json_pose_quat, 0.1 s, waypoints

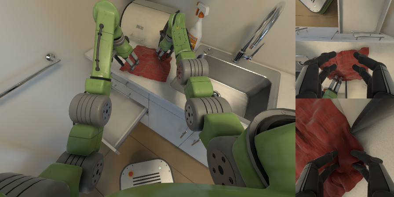R 773 -236 932, 28 11 -95, 39 -92 0, 31, tips 19 -24 147, 18 23 147, -18 28 146, -18 -25 147. L 604 -1 1039, 17 -17 -97, 71 71 0, 42, tips 18 29 147, 18 -29 147, -18 -29 146, -18 29 147. Camera 103 -13 1467, 53 -10 -84, -17 -98 0
{"right": {"position": [0.773, -0.236, 0.932], "rotation": [0.029, -0.969, -0.194, -0.148], "gripper": 0.031, "thumb": [0.019, -0.024, 0.147], "index": [0.018, 0.023, 0.147], "middle": [-0.018, 0.028, 0.146], "ring": [-0.018, -0.025, 0.147]}, "left": {"position": [0.604, -0.001, 1.039], "rotation": [0.114, 0.381, 0.916, -0.047], "gripper": 0.042, "thumb": [0.018, 0.029, 0.147], "index": [0.018, -0.029, 0.147], "middle": [-0.018, -0.029, 0.146], "ring": [-0.018, 0.029, 0.147]}}

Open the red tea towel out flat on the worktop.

{"right": {"position": [0.774, -0.241, 0.930], "rotation": [0.028, -0.969, -0.194, -0.149], "gripper": 0.041, "thumb": [0.019, -0.028, 0.147], "index": [0.018, 0.028, 0.147], "middle": [-0.018, 0.038, 0.147], "ring": [-0.018, -0.029, 0.147]}, "left": {"position": [0.605, -0.001, 1.039], "ring": [-0.018, 0.029, 0.146]}}
